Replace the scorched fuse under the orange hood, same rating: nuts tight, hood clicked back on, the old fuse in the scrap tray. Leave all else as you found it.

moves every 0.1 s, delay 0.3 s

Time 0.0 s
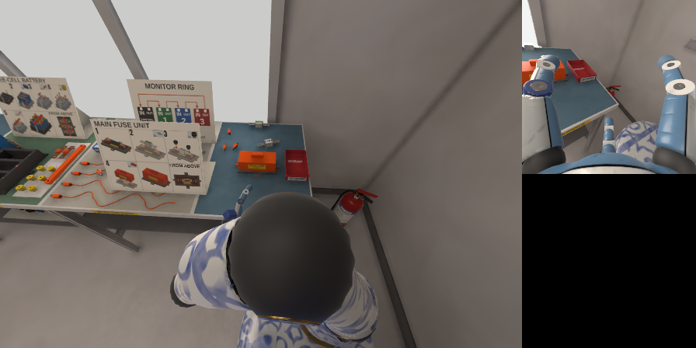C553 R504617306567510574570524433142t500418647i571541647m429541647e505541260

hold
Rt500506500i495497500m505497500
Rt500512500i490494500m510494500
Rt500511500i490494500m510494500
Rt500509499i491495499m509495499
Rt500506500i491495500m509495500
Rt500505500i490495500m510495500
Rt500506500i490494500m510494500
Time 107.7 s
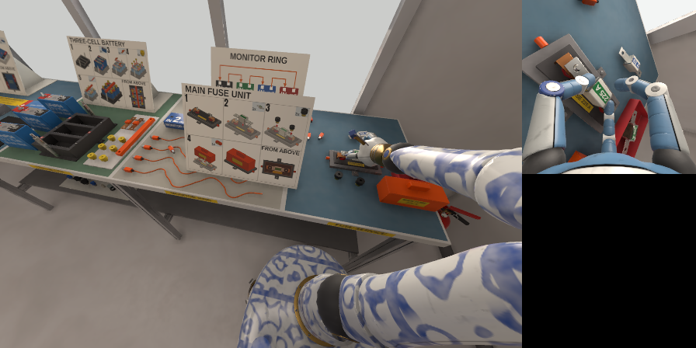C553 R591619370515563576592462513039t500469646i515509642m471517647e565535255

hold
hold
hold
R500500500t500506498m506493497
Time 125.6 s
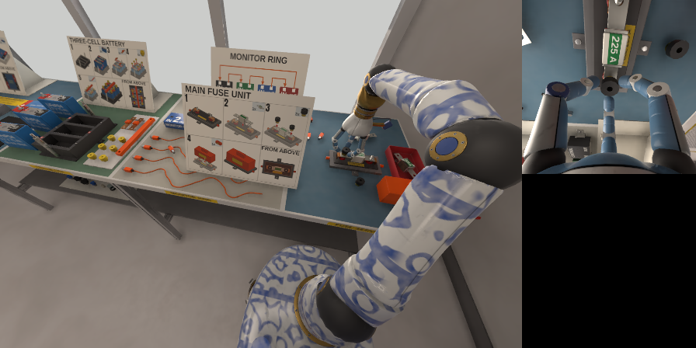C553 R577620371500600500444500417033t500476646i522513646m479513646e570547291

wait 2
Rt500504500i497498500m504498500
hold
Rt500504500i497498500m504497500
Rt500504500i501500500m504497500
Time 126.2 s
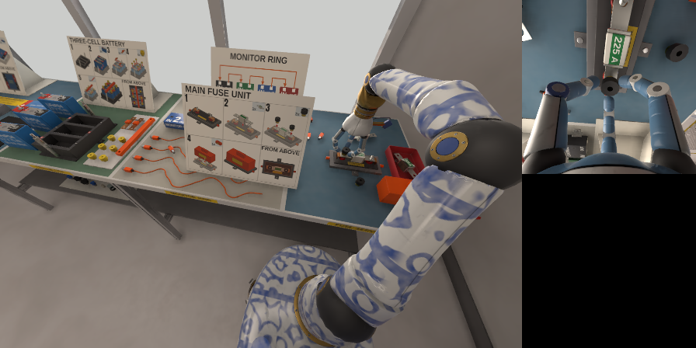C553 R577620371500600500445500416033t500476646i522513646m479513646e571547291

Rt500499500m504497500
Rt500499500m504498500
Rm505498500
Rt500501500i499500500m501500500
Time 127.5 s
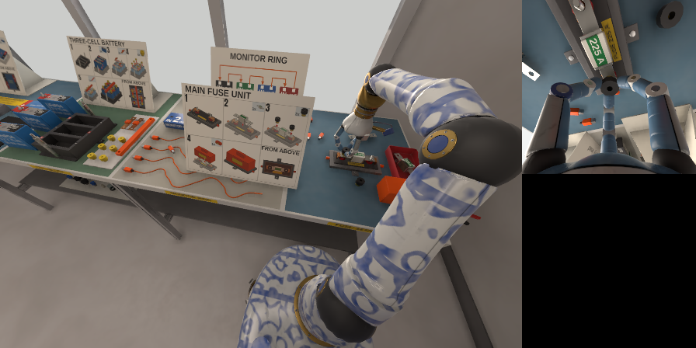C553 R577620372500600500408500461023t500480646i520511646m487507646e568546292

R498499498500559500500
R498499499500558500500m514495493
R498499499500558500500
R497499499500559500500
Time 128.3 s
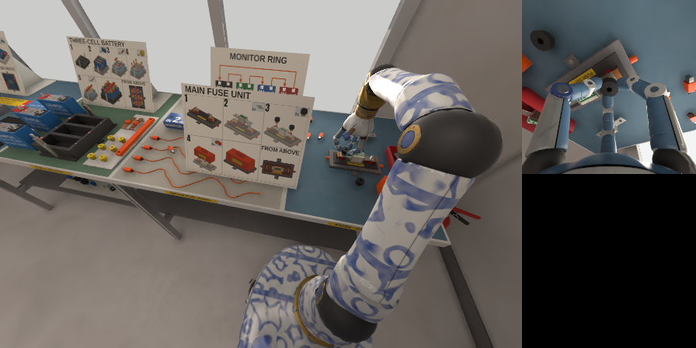C553 R578620371500600500481500598022t500480646i517511645m485506646e560545293

R497499501500558500500
R497499501501558499500
R497499502501559499500
R497499502501559500500
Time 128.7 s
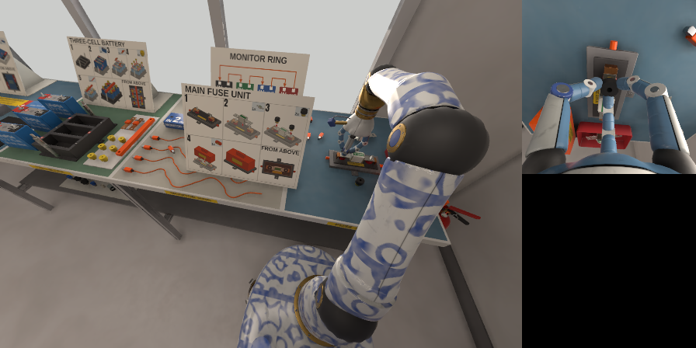C553 R578620371500600499565501576022t500481646i517511645m485507646e556544294

R498499503501559500500
R498499503501559499500
R499499503501559499500
R500499502501558499500t499508496i490491495
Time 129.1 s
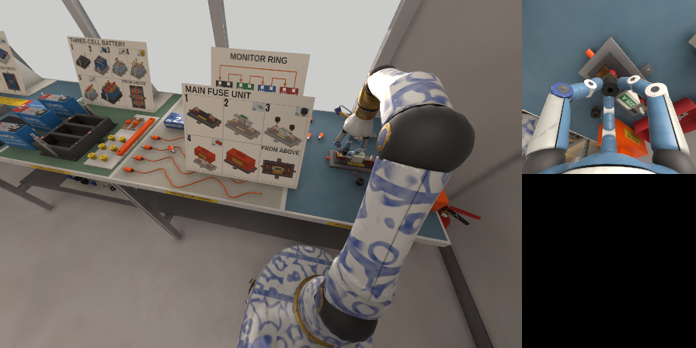C553 R577620371500600500600500498022t500481646i518511645m485508646e553544295

R500499502501559500500
R500499502501559499500t499508496m515492492
R501499501500559499500
R501499501500546499500
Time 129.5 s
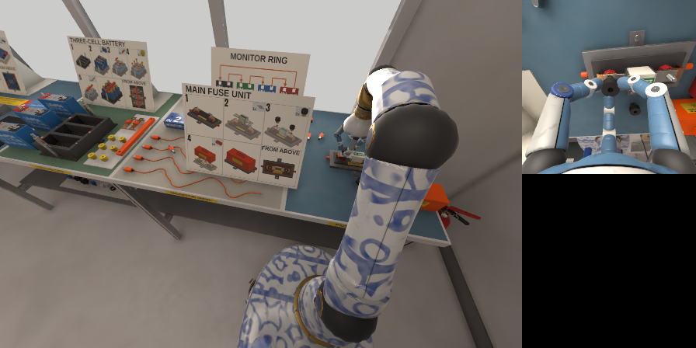C553 R577620371500600500561500421022t500482645i519511646m486509646e549544296

R501499501500522500500t499509496i488493494
hold
hold
Rt499507497i491495496m510495495
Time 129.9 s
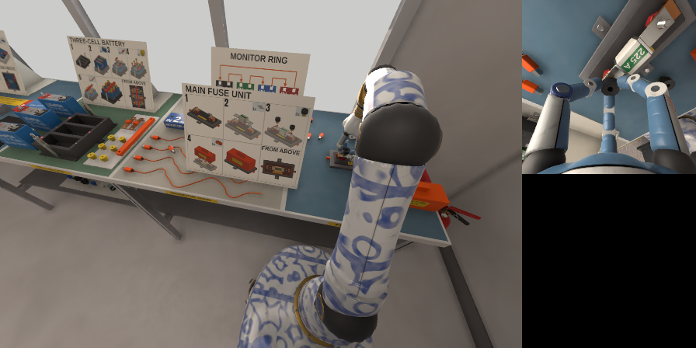C553 R577620371500600499492499400022t500481646i520511646m487508646e546545298

R502499500500498499500t500502499i497498499m504498498
R502499500500492499500t500499500i501500500m499500500
R501499500500484500500t500499500m499501500
R501499500500467501500t500498500i502500500m499501500
R500500500500450501500t500498500i503501500m500502499
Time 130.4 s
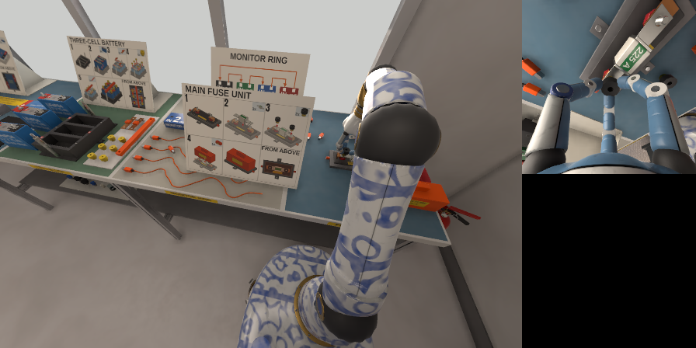C553 R577620371500600499491499400022t500481646i519511646m486508646e546545298

R500500500500444500500i502501500
R501500500500443500500i501501500
R501500500500442501500i499500500
R500500500500442501500i498499500
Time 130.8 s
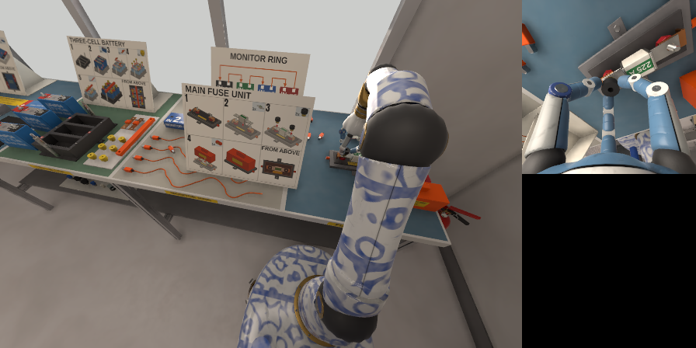C553 R577620372500600500538500407027t500479646i521512646m482509647e548545297

R500500500500442501500m503500499
R500499500500443500500i498499500
R500499501500443500500m504500499
R500500501499442501500
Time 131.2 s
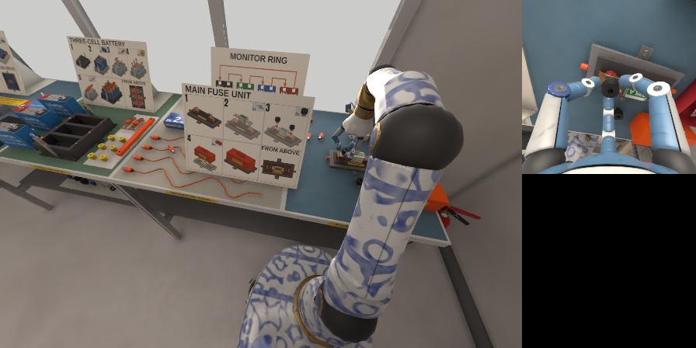C553 R577620371500600500595500469029t500478646i522512646m481510647e551544296

R500500501499442501500m506501499
R500500501500443501500
R499500501500443501500m506500498e511500497
R499500500500443500500m505499498
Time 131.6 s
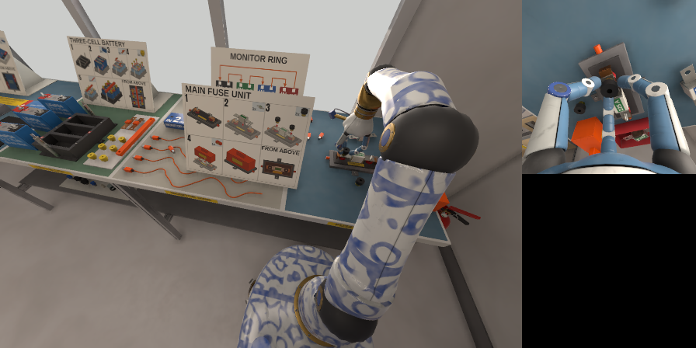C553 R577620371500600500584500554028t500478646i520511646m481510647e554544295

R499500500500442500500m505498498
R499500500499443500500
R499500500499443501500
R499500500499442501500
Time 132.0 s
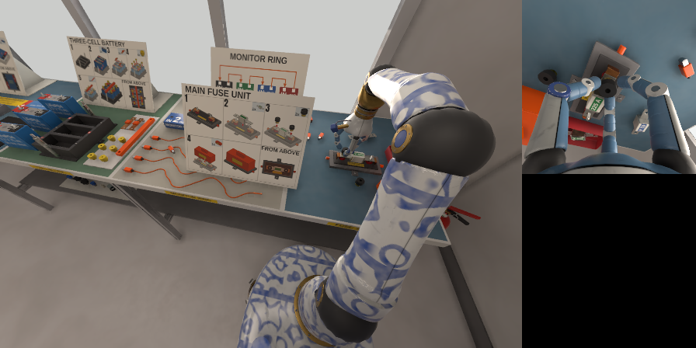C553 R577620371500600500514500599027t500478646i520511646m483511646e558544293

R499500500500442501500m505499498
R499500500500443500500t500501499
R500500500500443500500t500502499
R500500500499442501500
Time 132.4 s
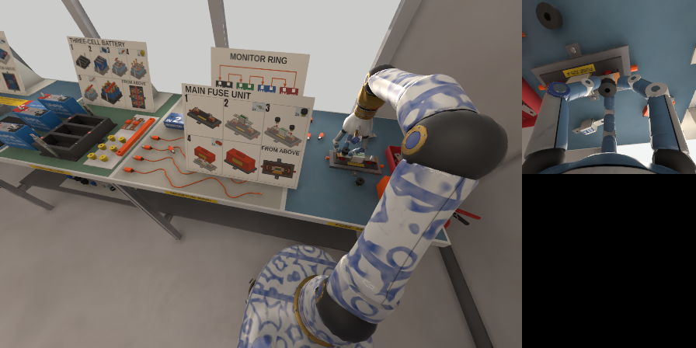C553 R577620371500600500433500574027t500477646i520511646m484510646e562545293

R500500500500443501500t500503499m503499499
R500500500500443500500m502499499
R500499500500442500500m501499500
R500500500500446501500m500499500
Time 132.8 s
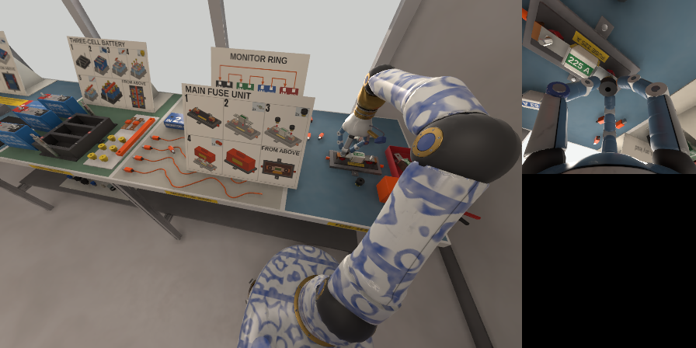C553 R577620372500600500400500496026t500477646i520511646m485510645e565545292

R500500499500467500500t500501500
R500500500500489500500t500499500m500500501
Rm500501500
R500500500500500500500m500501500
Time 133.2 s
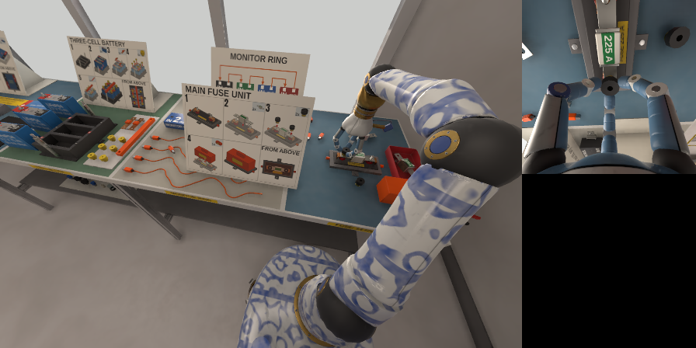C553 R577620372499600500437500422025t500479645i520512646m486509645e569546292

Rt500500501i501500500m499500500
Rt500502502m499500501
hold
Rt500504500
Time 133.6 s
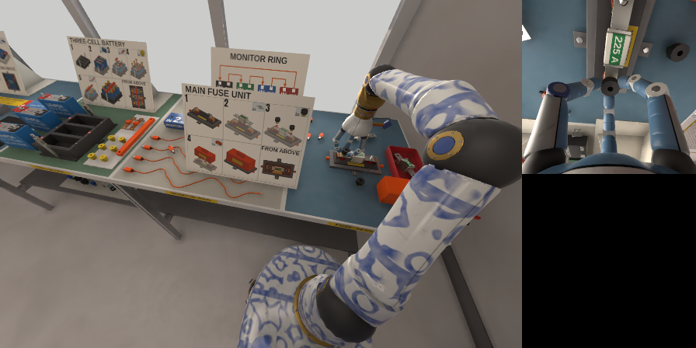C553 R577620372500600500445500416026t500478645i520512646m485509646e570547292

Rt500506500
Rt500502499i499500500m502499499
Rt500505498i494497498m507496497
Rt500508495i489494495m512493494
R500499499500504500500t500511495i487492494m513493493
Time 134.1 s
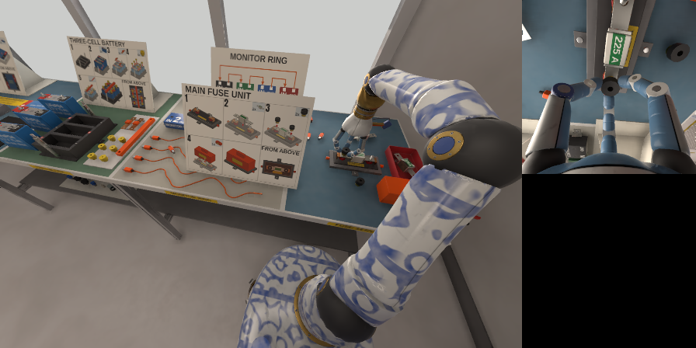C553 R577620372500600500445500416025t500481647i521512646m484509647e570547291

R500499499500525500500
R500499499500547500500t500509496i490494496m510495495
R500499499500557499500t500511495i488495495m510494494
R500499499500559499500
R500499498500559500500t500511495
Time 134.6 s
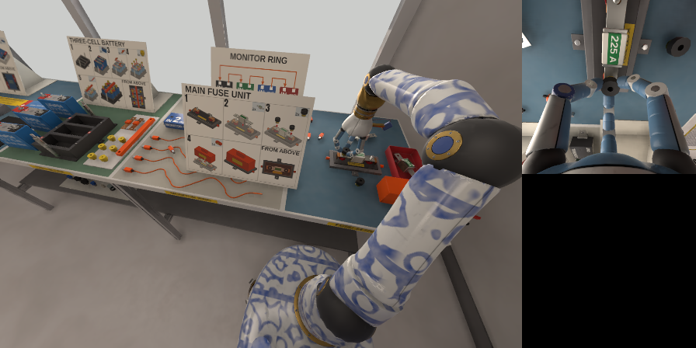C553 R577621372500600500433500426021t500482646i520510646m487508645e569546291

R499499498500560500500
R498499498500560500500
R498499499500559500500
R497499499500559500500i491494495m513495494
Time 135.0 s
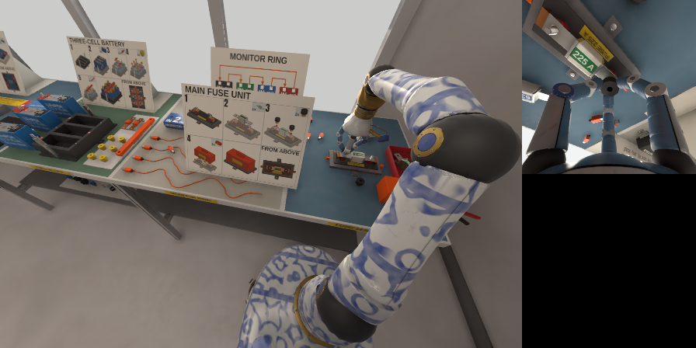C553 R577621372500600500400500504021t500481646i519510646m486507645e565545292

R497499499500559499500
R496499499500560500500
R496499500500559500500
R496499500500559500500
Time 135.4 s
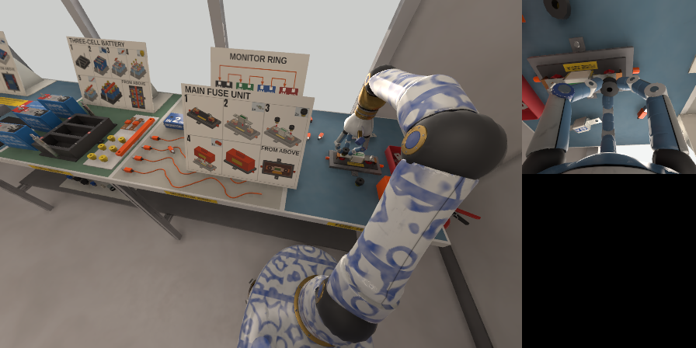C553 R578621372500600500440500580021t500481646i518510645m485507646e561545293

R496499501501559500500
R496499501501559499500i492493496
R496499502501559499500e495500501
R496499502501559500500
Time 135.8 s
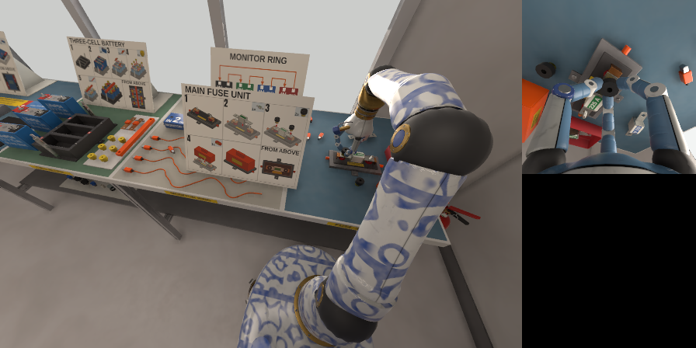C553 R578621371500600499525501597021t500482646i517511645m485507646e557544294

R497499502501560500500
R497499503501559500500
R498499503501559499500
R499499503501560499500i492491495m514493493
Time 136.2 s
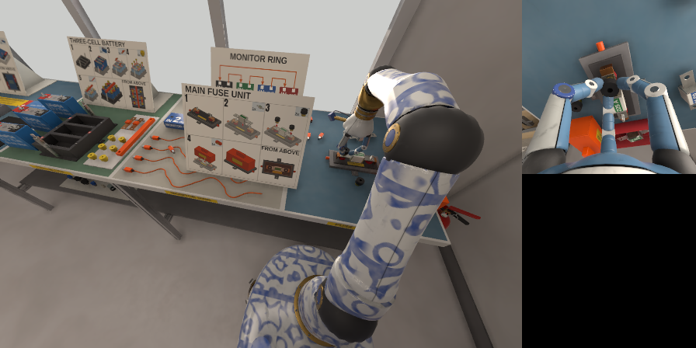C553 R578621371500600500591500541021t500482646i518511645m485508646e554544295

R499499503501559499500
R500499503501559499500
R501499502501559499500
R501499502501560499500t500509496i489492495m512491493
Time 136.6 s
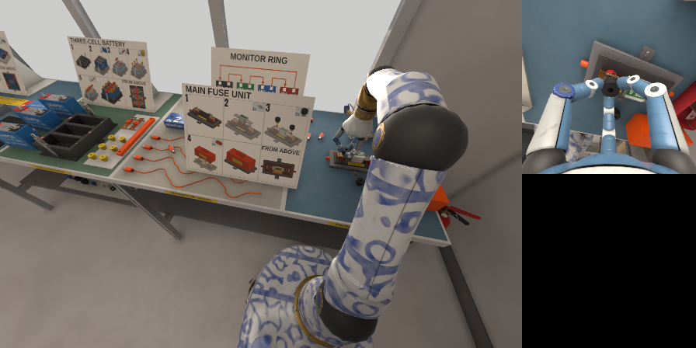C553 R577621371500600499589500455021t500483646i518511646m485509646e551544296

R501498501501555499500
R501498501500534500500
R502499500500513500500
R502499500
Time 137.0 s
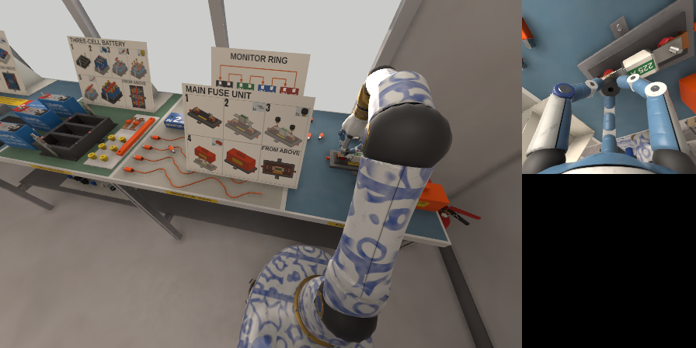C553 R577621371500600500521500402021t500483646i520510646m487509646e547545297

hold
Rt500507497i491495496m508494495
Rt500502499i497498499m503498499
R501499500500498500500t500499500i501500500m499500500
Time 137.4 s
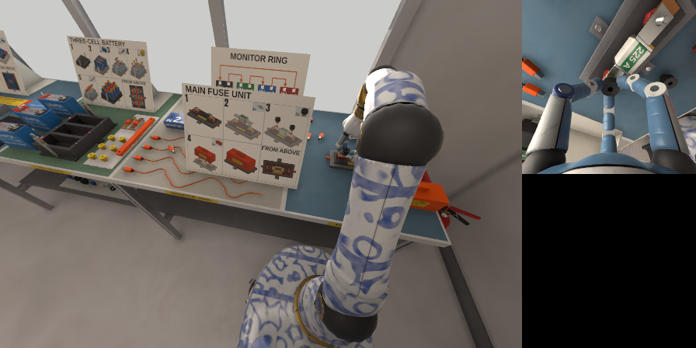C553 R577621371499600500490500400021t500483646i520510646m486508646e546545298

R501499500500492500500t500499500i501500500m499501500
R501499500500484500500t500498500i502501500m499501500
R501499500500467500500t500498500i502501500m499501500
R500500500500451500500t500497500i503501500m499502499
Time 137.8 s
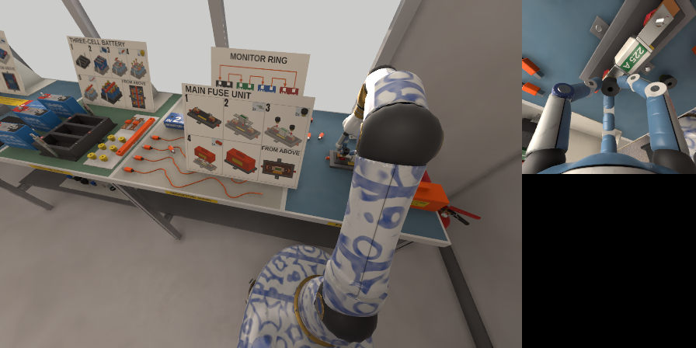C553 R577621371499600500493499400024t500481647i520511646m485509647e546545298

R500500500500445500500m499502499
R500500500500443501500i500500499m499501499
R500500500500443501500i498499500
R500500500500443501500
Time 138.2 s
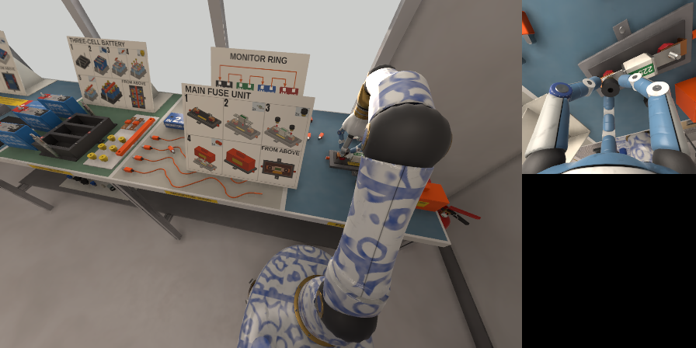C553 R577621372500600500548500412029t500478647i523512646m483510646e548545297

R500499500499442501500i498499500
R501499500500442500500
R500500500500442500500
R499500500500443501500m503500500
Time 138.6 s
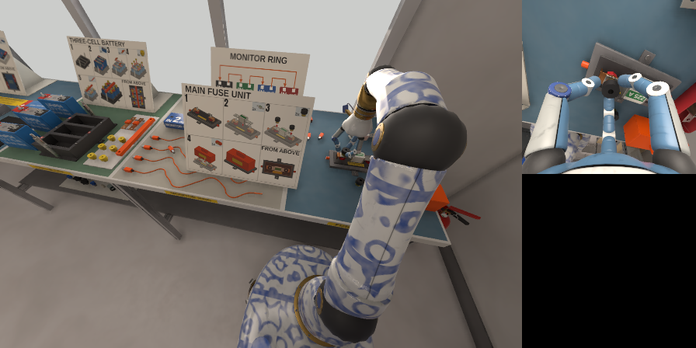C553 R577621372500600500598500479030t500477647i522511646m481511646e551544296

R500500501499443501500
R500500500499443501500
R500500500500442501500
R500500500500443501500m503499499
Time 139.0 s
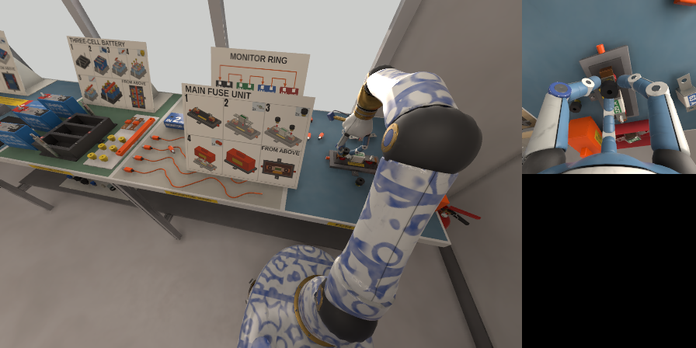C553 R577621371500600500579500562030t500477647i521511646m480511646e555544295

R500500500500442500500
R499500501500442500500
R499499500499443500500m503499499
R500500500499443501500
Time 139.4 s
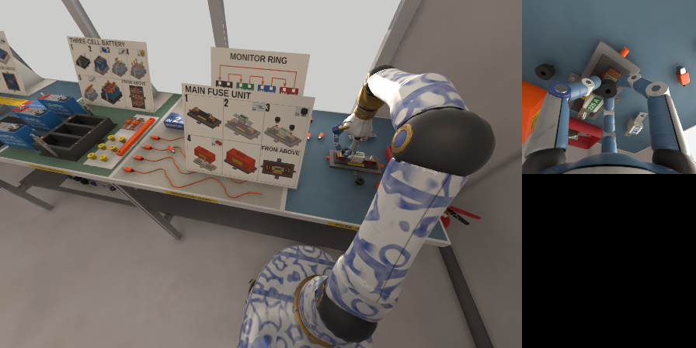C553 R577621372500600500503500600029t500477647i521511646m481511647e558544294

R500500500500443501500m502500499
R500500500500442500500t500501499
R500500500500443500500m499500500
R500500500500443501500
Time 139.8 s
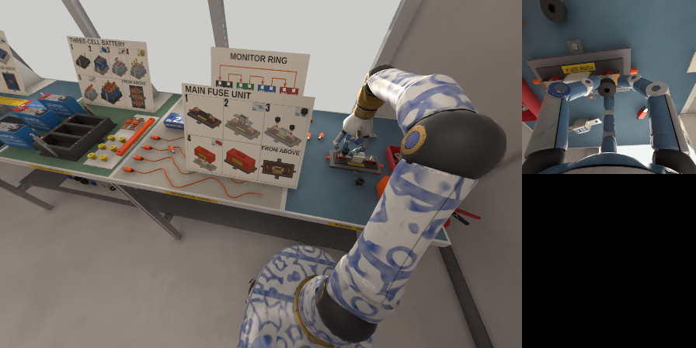C553 R577621372500600500425500567028t500477647i521511646m483510646e561545293

R499500500500443501500e513503498
R500500500500442500500m499500501
R500500500500442500500t500501500
R500500500500447500500m499501500
